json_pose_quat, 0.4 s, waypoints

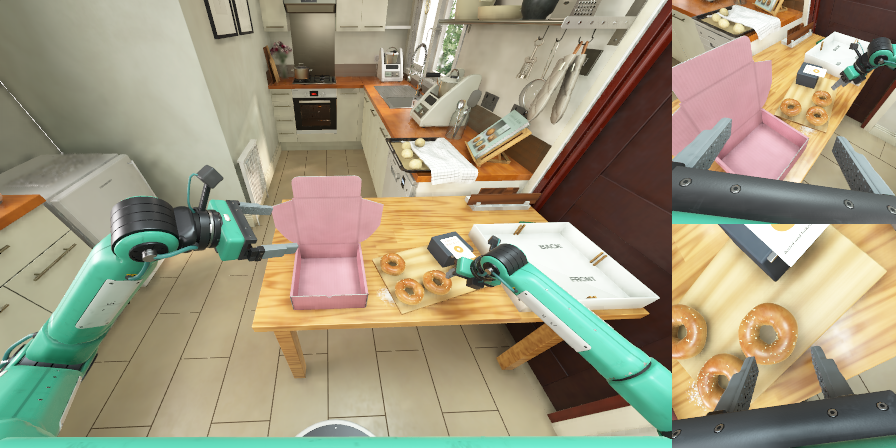R 561 -405 124, 39 1 -92, -31 -94 -14, 58. L 475 119 432, 53 -69 -49, -82 -55 -12, 110. Base. Head 0 42. Camera 138 -1 748, 74 0 -67, 0 -100 0
{"right": {"position": [0.561, -0.405, 0.124], "rotation": [0.039, -0.965, 0.169, -0.196], "gripper": 0.058}, "left": {"position": [0.475, 0.119, 0.432], "rotation": [0.191, 0.748, -0.432, 0.467], "gripper": 0.110}, "base": [0.000, 0.000, 0.000], "head": [-0.001, 0.733]}

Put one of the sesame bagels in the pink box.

{"right": {"position": [0.578, -0.407, 0.095], "rotation": [-0.019, -0.976, 0.092, -0.195]}}
